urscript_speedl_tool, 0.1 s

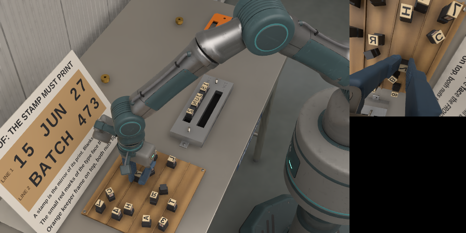R -108 1094 733, 0 100 0, -91 0 42, 17. Base. Camera 1129, 0 76 66, 100 0 0

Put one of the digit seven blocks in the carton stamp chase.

speedl(in_tool([0.002, 0.003, -0.098, 0.01, -0.02, 0.00]), a=5)
rq_move(220)
set_base([0.000, 0.000, 0.00])
